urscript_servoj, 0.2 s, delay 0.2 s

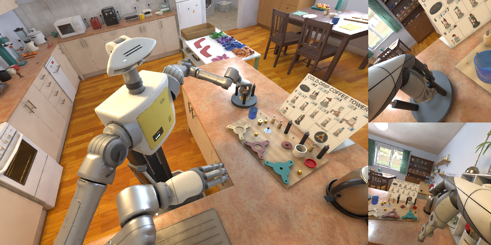R joints 11 70 10 138 -88 45 -158, 411 -166 417, 18 61 -77, 74 43 52, 104, tips 9 -10 133, 25 112 135, 7 113 135, -11 113 131. L joints -34 62 16 118 28 -61 62, 367 682 115, 2 3 -100, -72 -69 -4, 16, tips 16 -34 133, 26 -68 135, 6 -65 135, -11 -47 60. Torso joints 882. Base. Camera 529 -396 927, -40 58 -71, 88 45 -13
servoj([0.1873, 1.2298, 0.1724, 2.4030, -1.5285, 0.7897, -2.7506]) # right
rq_move(0) # right
set_thumb([0.009, -0.010, 0.133]) # right
set_index([0.025, 0.112, 0.135]) # right
set_middle([0.007, 0.113, 0.135]) # right
set_ring([-0.011, 0.113, 0.131]) # right
servoj([-0.6008, 1.0835, 0.2782, 2.0510, 0.4952, -1.0729, 1.0816]) # left
rq_move(215) # left
set_thumb([0.016, -0.034, 0.133]) # left
set_index([0.026, -0.068, 0.135]) # left
set_middle([0.006, -0.065, 0.135]) # left
set_ring([-0.011, -0.047, 0.060]) # left
set_torso([0.882])
set_base([0.000, 0.000, 0.0000])

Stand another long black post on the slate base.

servoj([0.1849, 1.2293, 0.1735, 2.4037, -1.5284, 0.7893, -2.7513]) # right
servoj([-0.6261, 1.1110, 0.3318, 2.0846, 0.5411, -1.1022, 1.0793]) # left
rq_move(156) # left
set_thumb([0.014, -0.022, 0.134]) # left
set_index([0.025, -0.082, 0.135]) # left
set_middle([0.006, -0.081, 0.135]) # left
set_ring([-0.011, -0.044, 0.067]) # left
set_base([0.000, 0.000, -0.0002])
